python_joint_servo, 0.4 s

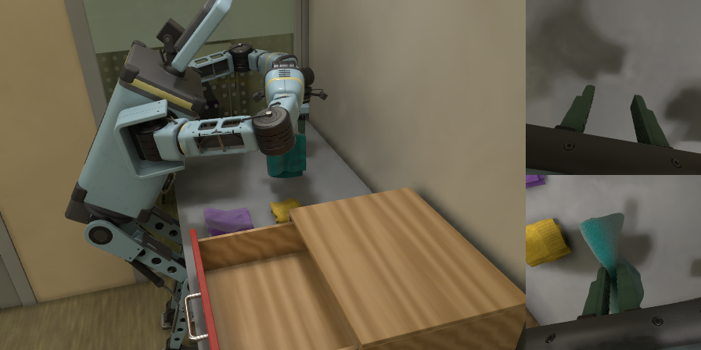R joints 130 31 -82 107 102 -100 78, 459 -106 196, -1 0 -100, -1 100 0, 11. L joints 130 23 -100 85 -81 84 51, 568 107 105, 0 0 -100, -15 -99 0, 46. Torso joints 344. Base. Camera 198 -1379 793, 12 86 -50, 98 -17 -5
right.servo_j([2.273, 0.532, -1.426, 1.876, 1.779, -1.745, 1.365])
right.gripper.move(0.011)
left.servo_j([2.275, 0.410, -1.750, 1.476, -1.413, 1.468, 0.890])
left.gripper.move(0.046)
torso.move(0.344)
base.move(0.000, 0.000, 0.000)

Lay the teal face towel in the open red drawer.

right.servo_j([2.390, 0.670, -1.459, 1.756, 1.846, -1.811, 1.126])
right.gripper.move(0.005)
left.servo_j([2.274, 0.409, -1.751, 1.475, -1.413, 1.467, 0.890])
